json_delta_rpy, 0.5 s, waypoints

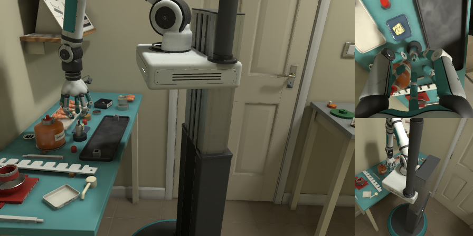R 407 -190 121, 0 0 -100, -2 100 0, 44, tips 0 -30 146, 28 -9 146, 17 24 147, -18 25 146, -28 -9 146. Base. Camera 272 965 591, -23 -89 -40, -97 23 5

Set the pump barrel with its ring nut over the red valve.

{"arm": {"position": {"x": -1.3, "y": 0.3, "z": -67.8}, "rotation": {"roll": -0.4, "pitch": -0.4, "yaw": 0.0}, "thumb": {"thumb_x": 0.0, "thumb_y": -0.1, "thumb_z": 0.0}, "index": {"index_x": -0.1, "index_y": 0.3, "index_z": -0.3}, "middle": {"middle_x": -0.2, "middle_y": 0.0, "middle_z": 0.0}, "ring": {"ring_x": -0.2, "ring_y": 0.0, "ring_z": 0.0}, "little": {"little_x": -0.1, "little_y": -0.1, "little_z": 0.0}}, "base": {"forward": -0.1, "left": 0.1, "turn_left": 0.0}}
